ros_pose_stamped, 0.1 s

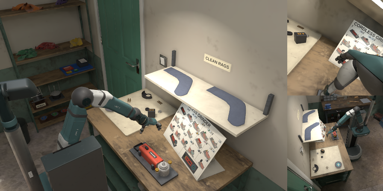R 94 -539 110, 20 -5 -98, -25 -97 0, 96, tips 15 -12 123, 21 106 124, 4 106 125. Base. Camera -889 154 1139, 70 -47 -54, -56 -82 -2
pose: {position: {x: 0.0943, y: -0.5391, z: 0.1103}, orientation: {x: 0.986, y: -0.126, z: 0.105, w: 0.012}}
gripper: {position: 0.0960}
thumb: {thumb_x: 0.0149, thumb_y: -0.0121, thumb_z: 0.1228}
index: {index_x: 0.0212, index_y: 0.1061, index_z: 0.1238}
middle: {middle_x: 0.0039, middle_y: 0.1062, middle_z: 0.1249}
base: {forward: 0.0000, left: 0.0000, turn_left: 0.000}

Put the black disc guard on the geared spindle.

pose: {position: {x: 0.0948, y: -0.5391, z: 0.1102}, orientation: {x: 0.986, y: -0.126, z: 0.104, w: 0.012}}
thumb: {thumb_x: 0.0149, thumb_y: -0.0114, thumb_z: 0.1231}
index: {index_x: 0.0214, index_y: 0.1055, index_z: 0.1237}
middle: {middle_x: 0.0041, middle_y: 0.1056, middle_z: 0.1257}
base: {forward: 0.0532, left: 0.0000, turn_left: 0.000}
